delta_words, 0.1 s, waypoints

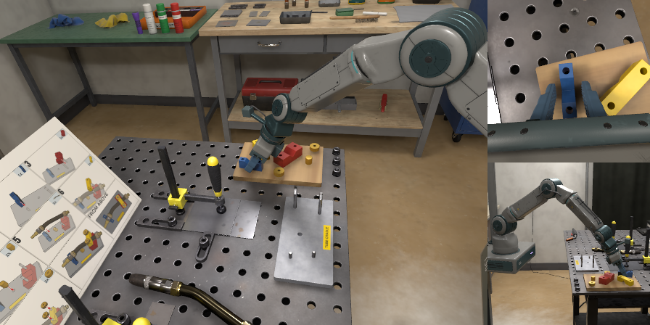R -23 592 742, -46 87 18, 36 0 93, 36. Base. Camera 626, -5 62 78, 100 8 0

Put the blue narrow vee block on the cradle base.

R right 0 tipaway 0 B500500500
